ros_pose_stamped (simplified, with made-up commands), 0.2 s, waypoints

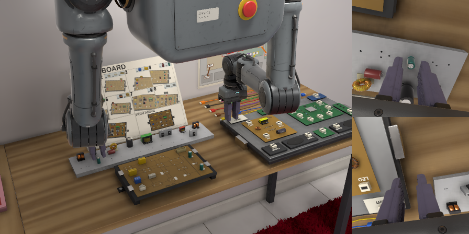R 330 -319 93, 0 0 -100, 0 100 0, 22. L 405 181 37, 0 0 -100, 0 100 0, 25. Base. Camera -787 451 840, 79 -38 -49, -45 -89 -2
right_pose: {position: {x: 0.3295, y: -0.3192, z: 0.0928}, orientation: {x: 0.000, y: 1.000, z: 0.001, w: 0.000}}
right_gripper: {position: 0.0221}
left_pose: {position: {x: 0.4047, y: 0.1812, z: 0.0375}, orientation: {x: 0.002, y: 1.000, z: -0.002, w: 0.001}}
left_gripper: {position: 0.0250}
base: {forward: 0.0000, left: 0.0000, turn_left: 0.000}

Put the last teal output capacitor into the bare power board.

right_pose: {position: {x: 0.3296, y: -0.3190, z: 0.0928}, orientation: {x: 0.000, y: 1.000, z: 0.001, w: 0.000}}
left_pose: {position: {x: 0.4038, y: 0.1817, z: 0.0205}, orientation: {x: 0.006, y: 1.000, z: -0.002, w: 0.001}}
base: {forward: -0.0002, left: 0.0000, turn_left: 0.000}
